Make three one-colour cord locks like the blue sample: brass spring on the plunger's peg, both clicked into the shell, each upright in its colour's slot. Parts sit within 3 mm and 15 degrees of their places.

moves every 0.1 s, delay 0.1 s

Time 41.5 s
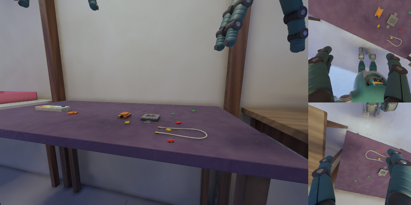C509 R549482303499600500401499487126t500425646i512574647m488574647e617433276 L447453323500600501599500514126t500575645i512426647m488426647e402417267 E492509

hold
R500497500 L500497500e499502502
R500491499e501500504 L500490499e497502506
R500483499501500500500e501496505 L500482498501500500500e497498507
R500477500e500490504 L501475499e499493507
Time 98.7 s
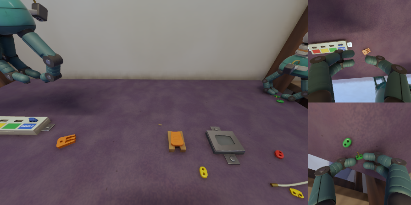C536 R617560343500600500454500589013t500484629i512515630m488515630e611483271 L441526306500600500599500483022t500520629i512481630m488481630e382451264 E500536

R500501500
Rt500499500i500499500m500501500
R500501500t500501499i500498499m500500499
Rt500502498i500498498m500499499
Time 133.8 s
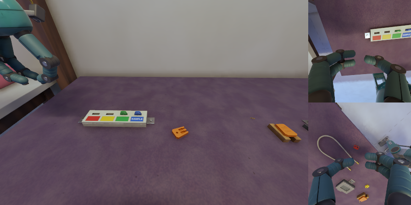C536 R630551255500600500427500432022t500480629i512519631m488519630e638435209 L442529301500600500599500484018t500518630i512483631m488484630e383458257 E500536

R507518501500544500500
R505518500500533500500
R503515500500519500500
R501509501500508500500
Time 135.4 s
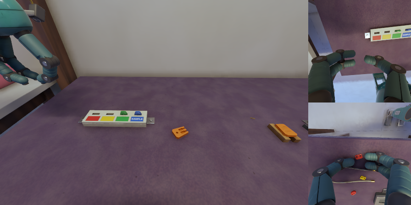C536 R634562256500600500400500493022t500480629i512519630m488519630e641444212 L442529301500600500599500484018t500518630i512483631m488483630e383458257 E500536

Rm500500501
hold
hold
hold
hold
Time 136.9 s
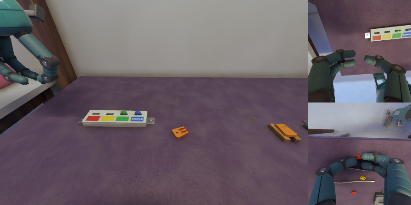C536 R634562256500600500400500493009t500485629i512512631m488511630e641444211 L442529301500600500599500484018t500518630i512483631m488483630e383458257 E500536

hold
Rt500503499
Ri500496499
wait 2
R500497500
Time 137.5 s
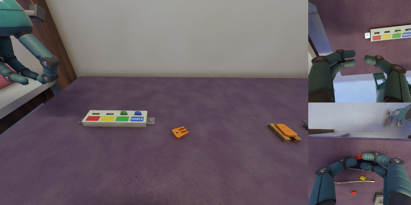C536 R634562256500600500400500493008t500486629i512512631m488508629e641444211 L442529301500600500599500484018t500518630i512483631m488484630e383458257 E500536

R501493500
R502487502
R505482503
R513475506
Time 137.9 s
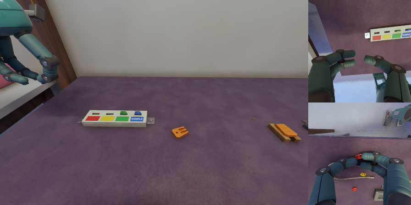C536 R634558256500600500400500493008t500486629i512512631m488508629e640442211 L442529301500600500599500484018t500518630i512483631m488483630e383458257 E500536

R521471511
R530472516
R538476519
R542483521
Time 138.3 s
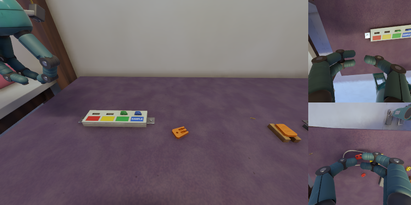C536 R645546261500600500400500493008t500486629i512512631m488508629e638436209 L442529301500600500599500484018t500518630i512483631m488483630e383458257 E500536

R543490522
R545497523
R545504522500500500500i500495497m500499500
R544511522
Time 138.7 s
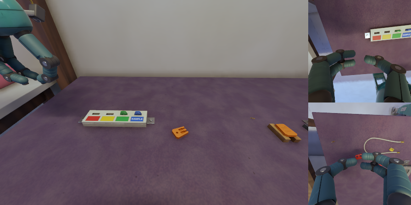C536 R664543271500600500400500493008t500486629i512512631m488508629e641443212 L442529301500600500599500484018t500518630i512483631m488484630e383458257 E500536

R541518521
R533526517
R525531512
R515528507
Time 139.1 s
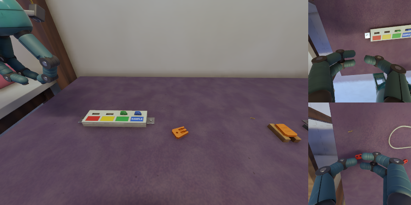C536 R679552279499600500400499493007t500486630i512512631m488508629e643461220 L442529301500600500599500484018t500518630i512483631m488483630e383458257 E500536

R507521503
R502511501
R501504500
hold
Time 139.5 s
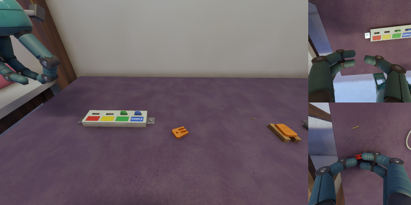C536 R682559281500600500400500493007t500486630i512512631m488508629e643471225 L442529301500600500599500484018t500518630i512483631m488484630e383458257 E500536

hold
R500496499500498500500
R500492498500494500500
R501489496500481500500
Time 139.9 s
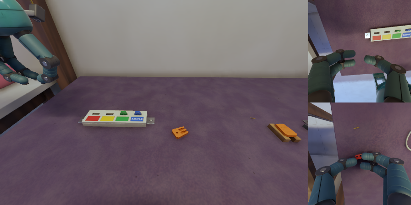C536 R682558280500600500400500490007t500486630i512512631m488508629e643470225 L442529301500600500599500484018t500518630i512483631m488483630e383458257 E500536

R502488494500468500500
R502488493501458500500
R502491492501453500500
R503494491500450500500
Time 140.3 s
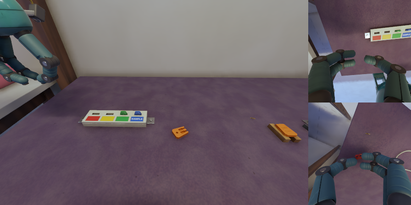C536 R683553278500600500417500444007t500486630i512512631m488508629e643466222 L442529301500600500599500484018t500518630i512483631m488484630e383458257 E500536

R503496491500450500500
R503497491501450500500
R503498491501450500500
R502499491500450500500
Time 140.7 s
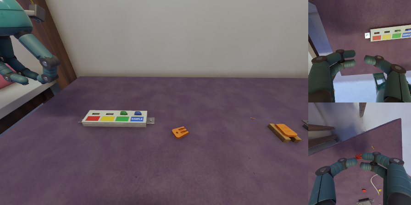C536 R684551274500600500477500403007t500486630i512512631m488508629e644463219 L442529301500600500599500484018t500518630i512483631m488483630e383458257 E500536

R503499491500450500500
R503500491501450500500
R502501491501450500500
R502502491500450500500
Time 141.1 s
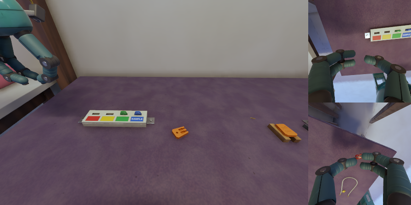C536 R685551270500600500548500412007t500486630i512512631m488508629e644462216 L442529301500600500599500484018t500518630i512483631m488483630e383458257 E500536

R503502491500450500500
R503503491501450500500e501496498
R503504491501450500500e500496498
R503505492501450500500
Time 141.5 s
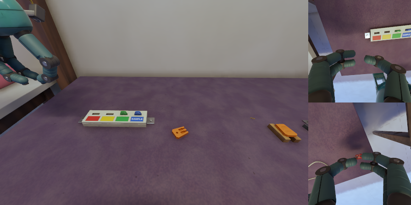C536 R686552266500600500595500469007t500486630i512512631m488508629e644460215 L442529301500600500599500484018t500518630i512483631m488484630e383458257 E500536

R503508491500450500500
R502511491500450500500
R502512492501453500500
R502513494501465500500
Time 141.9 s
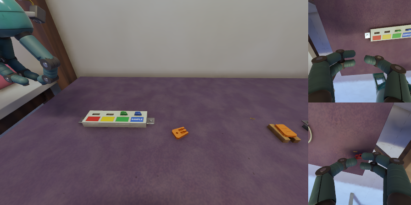C536 R688556263500600500592500540007t500486630i512512631m488508629e645462214 L442529300500600500599500484018t500518630i512483631m488483630e383458257 E500536

R501513496500480500500
R500509498500491500500
R500503499500497500500
R500500500
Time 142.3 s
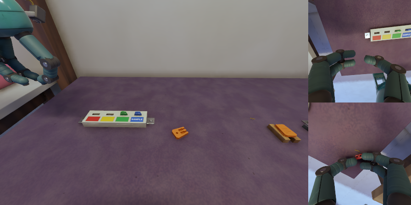C536 R688561261500600500577500563007t500486630i512512631m488508629e645465213 L442529301500600500599500484018t500518630i512483631m488483630e383458257 E500536

hold
hold
R499500499500499499500
R498500499500498499500
R499502499
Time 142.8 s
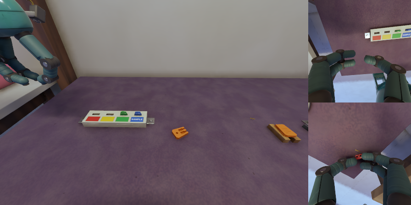C536 R688561261500600500576500564007t500486630i512512631m488508629e645465213 L442529301500600500599500484018t500518630i512483631m488483630e383458257 E500536

R500504500
R500506500
R500506500
R500500500
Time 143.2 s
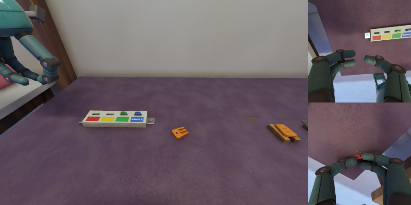C536 R688562261500600500576500565007t500486629i512512631m488508629e645465213 L442529301500600500599500484018t500518630i512483631m488484630e383458257 E500536

hold
hold
hold
hold
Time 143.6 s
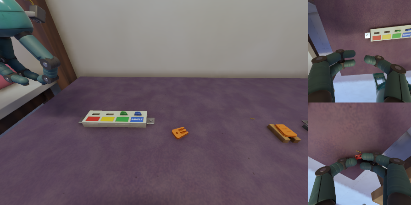C536 R688562261500600500576500565007t500486630i512512631m488508629e645465213 L442529300500600500599500484018t500518630i512483631m488483630e383458257 E500536

hold
R497500503
R493500505
R492500506
R492500506
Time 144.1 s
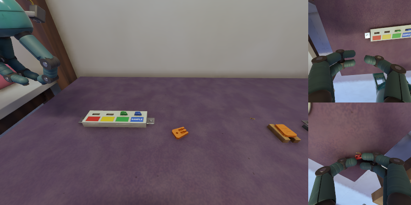C536 R686562262500600500576500565007t500486630i512512631m488508629e645465213 L442529301500600500599500484018t500518630i512483631m488483630e383458257 E500536

R492500507
R492500507
R492500507
R493500506
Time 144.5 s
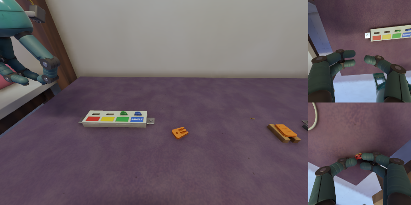C536 R682562265500600500576500565007t500486630i512512631m488508629e645464214 L442529301500600500599500484018t500518630i512483631m488484630e383458257 E500536

R498499502
R503499498
R503499497
hold
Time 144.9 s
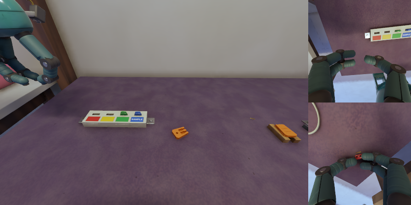C536 R682562266500600500576500565007t500486630i512512631m488508629e645464214 L442529300500600500599500484018t500518630i512483631m488484630e383458257 E500536

hold
R501500500
hold
R500500500
R500496500500506501500
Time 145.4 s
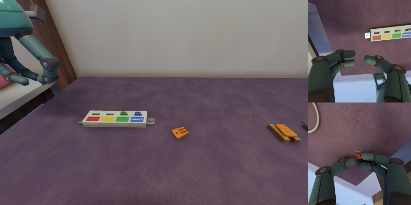C536 R682562265500600500576500565007t500486630i512512631m488508629e645464214 L442529300500600500599500484018t500518630i512483631m488483630e383458257 E500536

R500493501500515501500
R500491502499531500500
R499492503499545500500
R500493504500551500500
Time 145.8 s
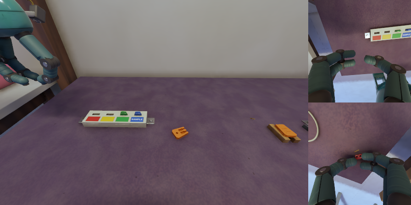C536 R682559266500600500589500545007t500486630i512512631m488508629e645463214 L442529300500600500599500484018t500518630i512483631m488483630e383458257 E500536

R500495503500552500500
R500496503499553500500
R500497503499553500500
R500497503499552500500
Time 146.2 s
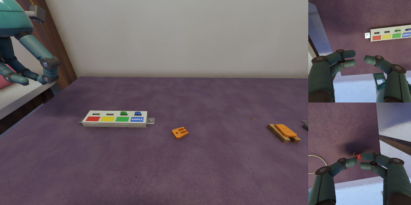C536 R682557267500600500595500470007t500486630i512512631m488508629e644461215 L442529300500600500599500484018t500518630i512483631m488484630e383458257 E500536

R500498503500553500500
R500498503500553500500
R500499503499553500500
R500499503499553500500
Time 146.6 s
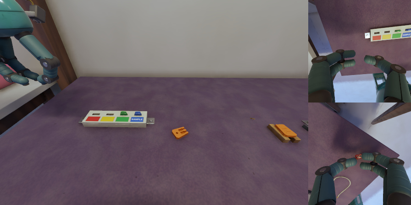C536 R682556268500600500546500411007t500486630i512512631m488508629e644461215 L442529300500600500599500484018t500518630i512483631m488483630e383458257 E500536

R500499504500553500500
R500499503500553500500
R500500503500553500500
R499501503499552500500
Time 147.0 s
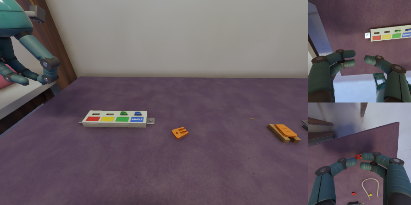C536 R682555270500600500470500405007t500486630i512512631m488508629e644461216 L442529300500600500599500484018t500518630i512483631m488483630e383458257 E500536

R499501503499552500500
R500501504500553500500
R500502503500553500500
R500503503499553501500
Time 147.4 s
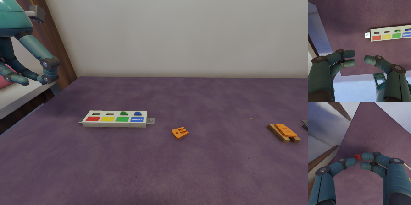C536 R682556271501600500412501453007t500486630i512512631m488508629e644462217 L442529301500600500599500484018t500518630i512483631m488484630e383458257 E500536

R500503503499552500500
R500504503499553500500
R500505503500552500500
R500508503500546500500
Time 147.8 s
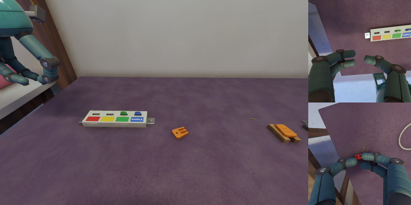C536 R682557272500600499404500528007t500486630i512512631m488508629e644464219 L442529301500600500599500484018t500518630i512483631m488483630e383458257 E500536

R500510502500535500500
R500507501500520500500
hold
R500500500500501500500
